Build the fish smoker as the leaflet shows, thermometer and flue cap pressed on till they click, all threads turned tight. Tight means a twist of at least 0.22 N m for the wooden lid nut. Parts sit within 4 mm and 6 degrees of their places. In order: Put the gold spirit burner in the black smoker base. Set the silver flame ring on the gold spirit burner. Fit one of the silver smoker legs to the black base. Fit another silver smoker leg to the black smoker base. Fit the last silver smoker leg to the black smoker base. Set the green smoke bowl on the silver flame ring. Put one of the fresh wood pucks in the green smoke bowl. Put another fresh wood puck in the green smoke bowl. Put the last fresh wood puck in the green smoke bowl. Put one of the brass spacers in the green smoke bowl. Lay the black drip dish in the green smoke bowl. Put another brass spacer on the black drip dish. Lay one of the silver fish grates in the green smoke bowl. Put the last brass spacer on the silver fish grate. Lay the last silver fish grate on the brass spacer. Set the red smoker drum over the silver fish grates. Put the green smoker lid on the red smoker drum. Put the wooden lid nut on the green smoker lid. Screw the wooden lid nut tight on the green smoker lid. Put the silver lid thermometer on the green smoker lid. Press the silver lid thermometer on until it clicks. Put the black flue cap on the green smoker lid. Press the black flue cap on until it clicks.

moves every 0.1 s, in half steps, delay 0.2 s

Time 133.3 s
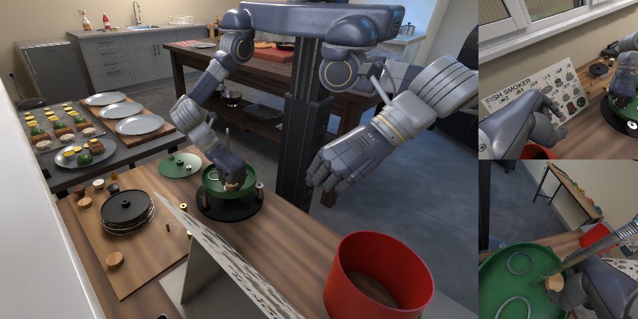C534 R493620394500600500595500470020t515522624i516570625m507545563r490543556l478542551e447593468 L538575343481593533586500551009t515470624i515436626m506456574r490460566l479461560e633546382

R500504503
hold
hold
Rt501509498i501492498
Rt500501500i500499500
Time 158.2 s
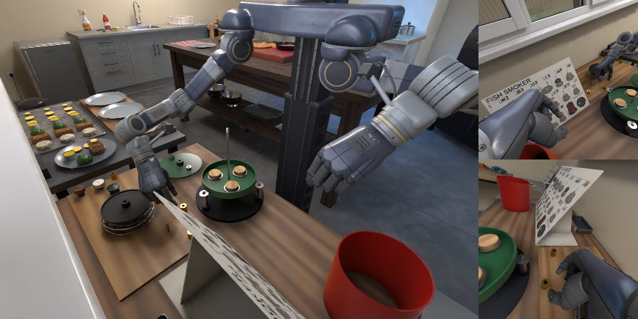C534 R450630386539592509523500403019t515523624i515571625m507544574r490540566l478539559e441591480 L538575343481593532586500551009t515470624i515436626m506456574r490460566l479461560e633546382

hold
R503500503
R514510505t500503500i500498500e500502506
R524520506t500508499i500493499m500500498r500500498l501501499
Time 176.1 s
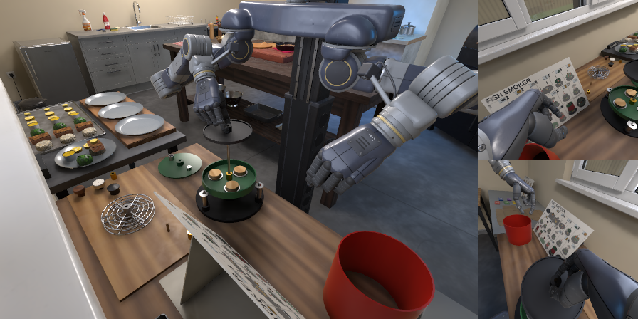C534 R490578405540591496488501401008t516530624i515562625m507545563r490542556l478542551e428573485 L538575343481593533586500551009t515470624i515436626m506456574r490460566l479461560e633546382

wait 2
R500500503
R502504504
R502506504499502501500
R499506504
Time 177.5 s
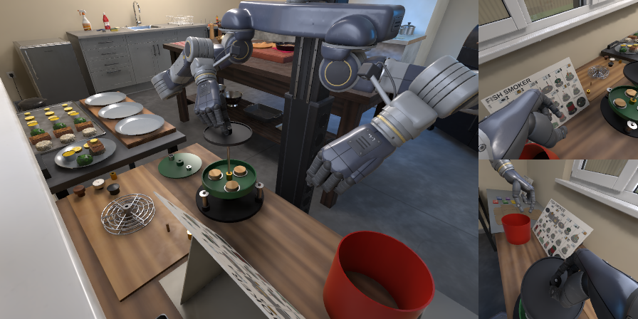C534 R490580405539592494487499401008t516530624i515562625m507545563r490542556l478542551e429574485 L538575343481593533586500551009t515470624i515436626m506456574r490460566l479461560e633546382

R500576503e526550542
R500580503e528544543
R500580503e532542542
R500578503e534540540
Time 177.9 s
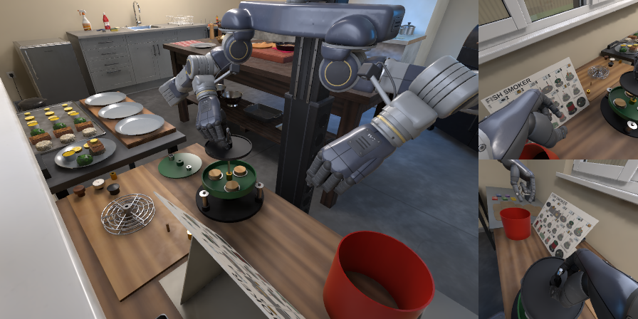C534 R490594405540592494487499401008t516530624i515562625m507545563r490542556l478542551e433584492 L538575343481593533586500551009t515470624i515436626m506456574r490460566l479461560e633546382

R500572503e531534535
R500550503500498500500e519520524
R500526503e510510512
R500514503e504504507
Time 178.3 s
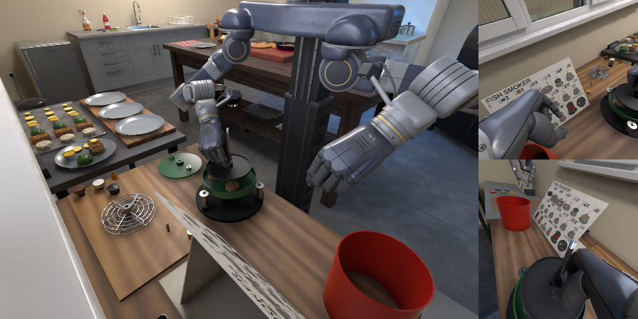C534 R490611405540592494487499401008t516530624i515562625m507545563r490542556l478542551e441593501 L538576343481593533586500551009t515470624i515436626m506456574r490460566l479461560e633546382

R501508501e502502504
Re501502501
R500502503
hold
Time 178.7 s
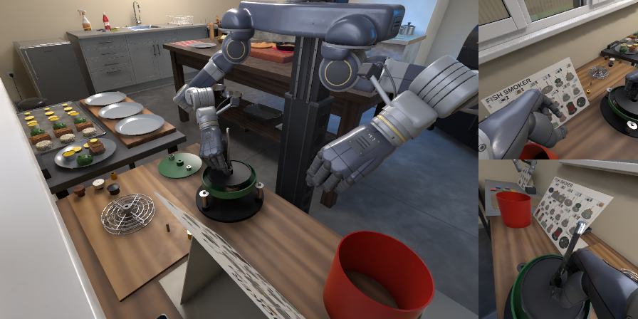C534 R490615405540591494488499401008t516530624i515562625m507545563r490542556l478542551e442594503 L538575343481593533586500551009t515470624i515436626m506456574r490460566l479461560e633546382

hold
R500498503
hold
hold
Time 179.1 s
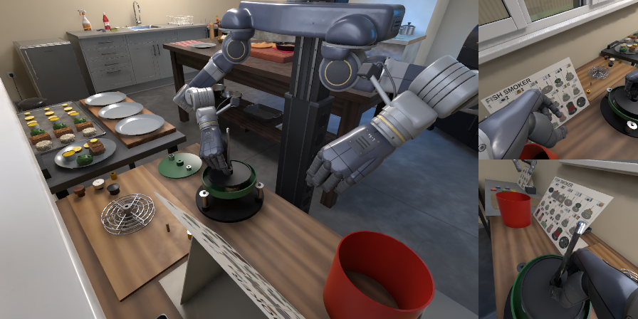C534 R490615405540592494488499401008t516530624i515562625m507545563r490542556l478542551e442594503 L538575343481593533586500551009t515470624i515436626m506456574r490460566l479461560e633546382

hold
R500500503t500510497i501491497r500501500
Rt500502500i500498500r500501500
Rt500499500i500501500r500499500
R500502503t500497500i500502500r500499500
Rt500497500i500503500
hold
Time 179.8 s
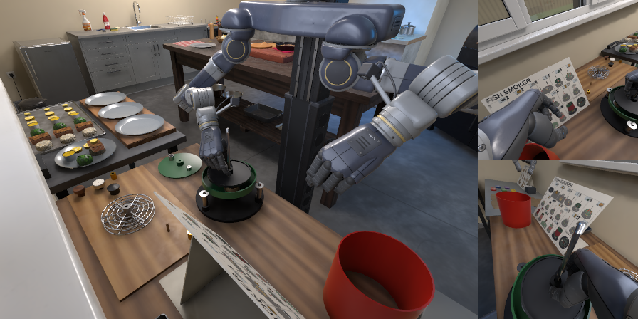C534 R490615405540592495488499401010t516529624i515563625m507545563r490542556l478542551e442594503 L538575343481593533586500551009t515470624i515436626m506456574r490460566l479461560e633546382

Ri500502500
Rt499497500i500502500
Rt499494500i500506500m500499503r500499502l500499501
R500500503t498493500i499507500m500499506r500498503l501497503
R496486504t498491500i499509500m500500506r500499506l500498505
R480456506t498492500i499507500m500500506r500500504
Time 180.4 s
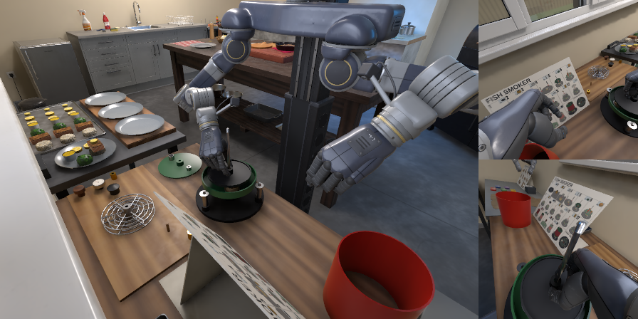C534 R490616405540592494488499401016t516525624i515568625m507544564r490541557l478541552e442594503 L538575343481593533586500551009t515470624i515436626m506456574r490460566l479461560e633546382

R463438498t499499500i500502500m500500505r500499503l500500502
R449448479t500502500i500498500m500500504r500500502l501500502
R440470456i501500500m500500503r500500504l501500504e471466470
R443500432t501507500i501495500m500500501r500501502l501500502e479474455
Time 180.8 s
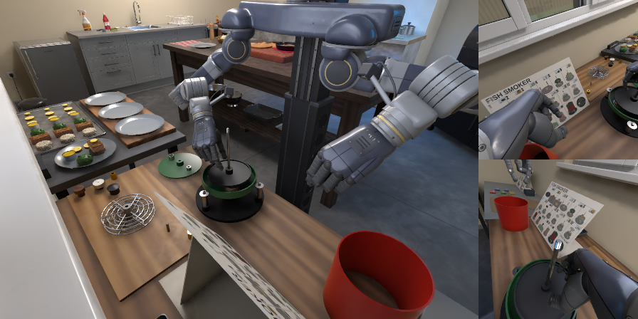C534 R484606405540592495488499401026t514518624i515575625m507544572r490539563l478539556e439590501 L538575343481593533586500551009t515470624i515436626m506456574r490460566l479461560e633546382

R453528419t500501500i500499500m500500501r500500502l500500502e492488448
R456544419500502500500t501506499i501492499m500500499r500500499l500500499e500496448
R458552422t500499500i499500500m499500500r500500501l500500501e506498448
R461560427t500498501e510502449
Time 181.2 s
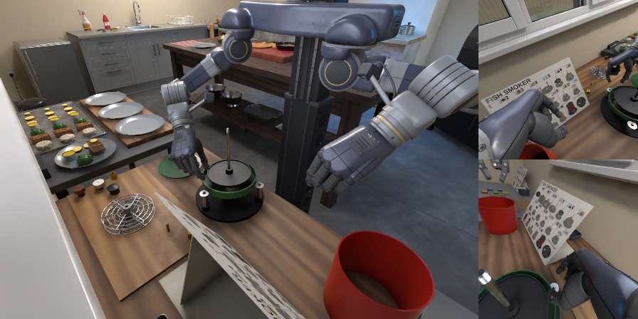C534 R472608389540591495489500401020t515523624i515572625m507544574r490540566l479539559e434585492 L538576343481593533586500551009t515470624i515436626m506456574r490460566l479461560e633546382

R463566432m500500501e514504450
R462570433i500501500e517504447
R466568440
R475554454t500501500
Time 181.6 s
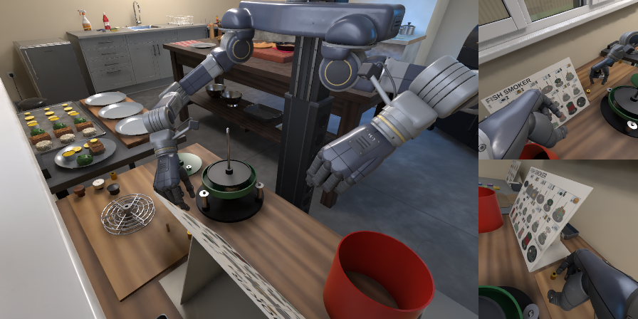C534 R463622372540591495488500401021t515521624i515572625m506544574r490540566l479539560e436584480 L538575343481593533586500551009t515470624i515436626m506456574r490460566l479461560e633546382

R484536474
R493516490
hold
R500500503500502500500
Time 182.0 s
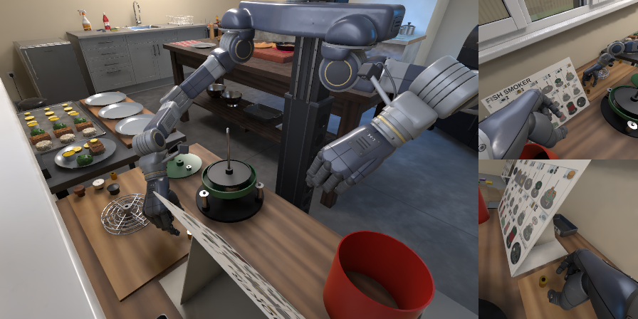C534 R458632363540591495488500401020t515522625i515572625m506544574r490540566l479539560e439585470 L538576343481593533586500551009t515470624i515436626m506456574r490460566l479461560e633546382

hold
R500500503
R509504503
R525514499
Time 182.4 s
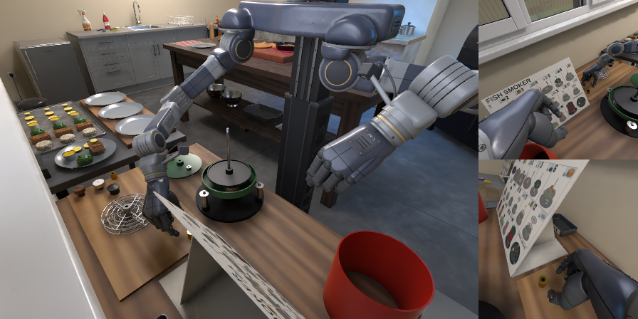C534 R458632363540591495487500401020t515522625i515572625m506544574r490540566l479539560e440585470 L538575343481593533586500551009t515470624i515436626m506456574r490460566l479461560e633546382

R534522499500498500500t500502499
R527524501t500507499i500495500m500500499r500500499l500500499
R516520501t500505500i500496500m499500500r499500500
R507514501i500496500m499500500
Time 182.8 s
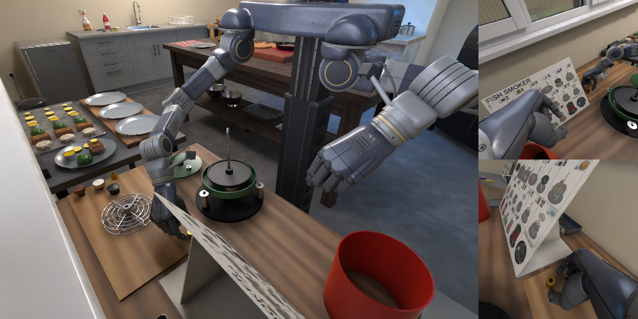C534 R463636362540591495488500401019t515523624i515572625m506544574r490540566l479539560e441587469 L538575343481593533586500551009t515470624i515436626m506456574r490460566l479461560e633546382

R503506503t500502500i500496500m500500501
Rt500503500l500500501
Rt500504500i500496500
Ri500496500r501500500
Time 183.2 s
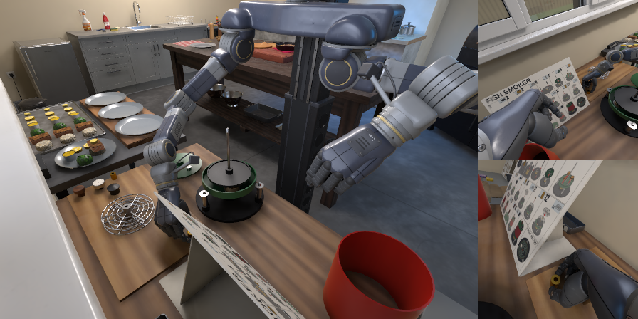C534 R465639362540591495488500401011t515528624i515566625m506543574r490540566l478539559e443588469 L538575343481593533586500551009t515470624i515436626m506456574r490460566l479461560e633546382

Rt500503500i500496500l501500500
Rt500501500i500499500
Rt500507498i501493498m500500498r500500499l501500499
Rt501513496i502487496m500500497r500500497l500500497
Rt501516494i502484494m500500497l501500497
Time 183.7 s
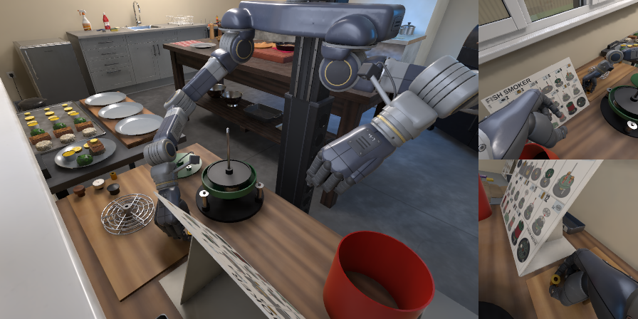C534 R465638362540591495488500401007t515531624i515563626m506543575r490540566l479539560e443588469 L538575343481593533586500551009t515470624i515436626m506456574r490460566l479461560e633546382

R500492503m500500497r500500497
R500474503t501514496i502486496m500500497r500500497l501500497e489488500
R497450511t501509498i501492498m500500497e480482509
R494432530t501507499i501494499m500500497r500500497l500500498e475482526
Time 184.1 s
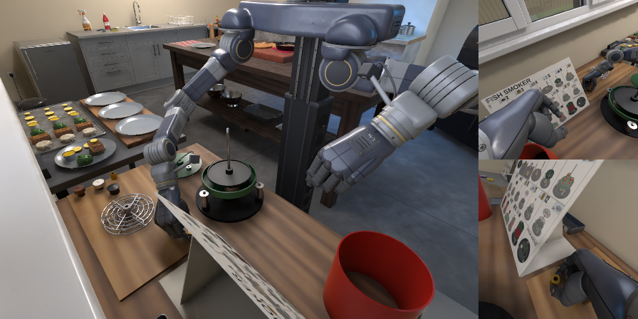C534 R465637362540591495488500401005t515532624i515561625m506544571r491540563l480539557e443588469 L538576343481593533586500551009t515470624i515436626m506456574r490460566l479461560e633546382

R490420548499500499500i501493498m500500497r499500497l500500498e471484542
R486418561t501509497i501491497m500500497e472484550
R483420567500500500500t501510497i502489497m500500497r500501498l500501498e473484552
R483418567t501512496i502488496m500500497e474482550
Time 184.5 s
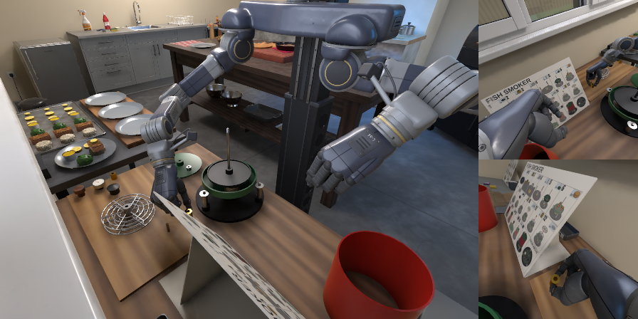C534 R463622369541591494487499401006t515532624i515562625m506544567r490540559l479539553e437584474 L538575343481593533586500551009t515470624i515436626m506456574r490460566l479461560e633546382

R486418567t501514496i502487496m500501498l500501499e477480547
R495418567t502516495i502485495m500501498r499501499l500501499e480476544
R507418565e481474540
R524418562t502516495i503483494r500501499l500501499
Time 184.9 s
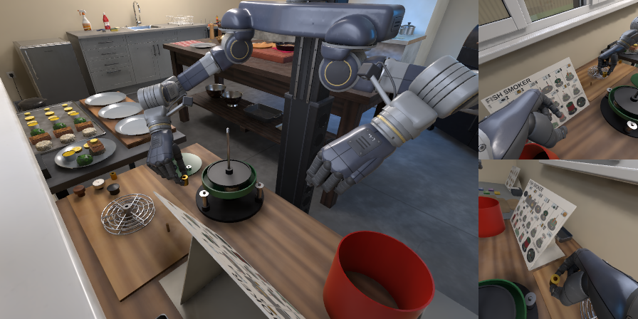C534 R460604384540591494487499401005t515533624i515562625m507544563r491541558l479540552e432581486 L538575343481593533586500551009t515470624i515436626m506456574r490460566l479461560e633546382

R542422557r500501499
R559428551
R570434545e486466492
R576436539e484462482
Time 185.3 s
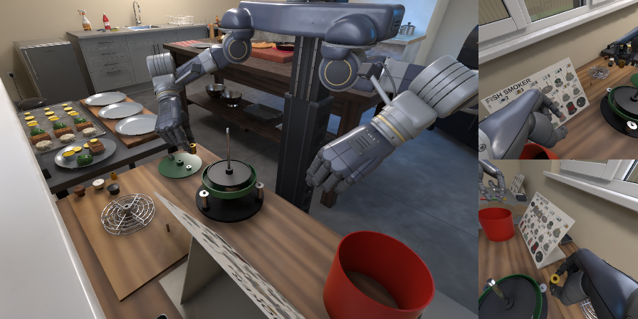C534 R466587397540592494487499401005t515533624i516561625m507545562r490542556l478542551e428575493 L538575343481593533586500551009t515470624i515436626m506456574r490460566l479461560e633546382

R572442535e487462473
R557456530
R537472522
R516486510
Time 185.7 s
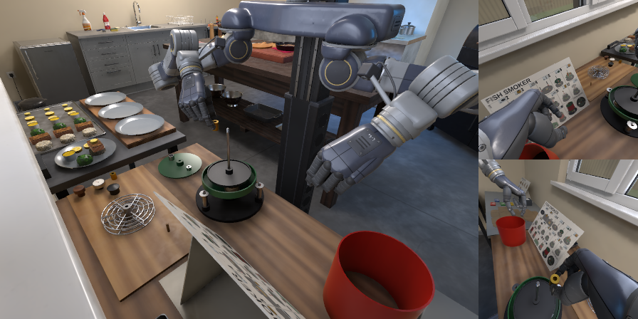C534 R482574405540592494487499401005t515533624i516561625m507545562r490542556l478542551e425567490 L538576343481593533586500551009t515470624i515436626m506456574r490460566l479461560e633546382

Rt502515495i502486495r500501499
Rt501510497i501491497
Rt501507498i501493498r500501500
R502500504m500500501
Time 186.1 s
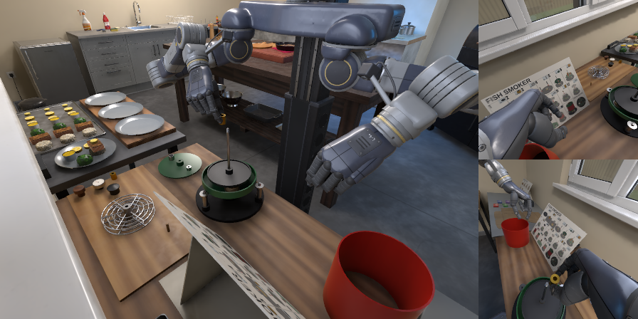C534 R486571406540591495487500401005t515533624i515561625m507545562r490542556l478542551e424565488 L538575343481593533586500551009t515470624i515436626m506456574r490460566l479461560e633546382

R506502503
R509504503l500500501
R510506501
R510506501
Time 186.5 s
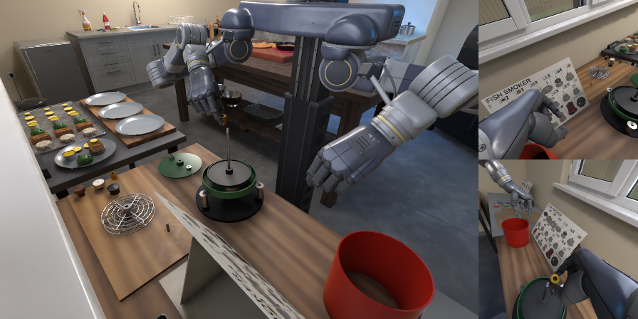C534 R486572406540591495487500401005t515533624i515562625m507545563r490543556l478542551e425565488 L538575343481593533586500551009t515470624i515436626m506456574r490460566l479461560e633546382

R509506503497500500500
R509506503
R507506504
R506508503
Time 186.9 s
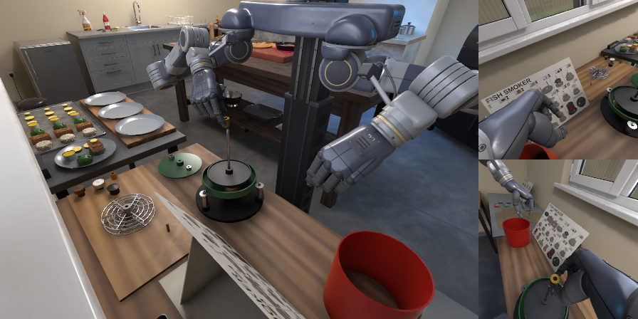C534 R488573406540591494487499401005t515533624i515562625m507545563r490543556l478542552e425566487 L538575343481593533586500551009t515470624i515436626m506456574r490460566l479461560e633546382

R503510503
R500510503
R500510503
R500510503
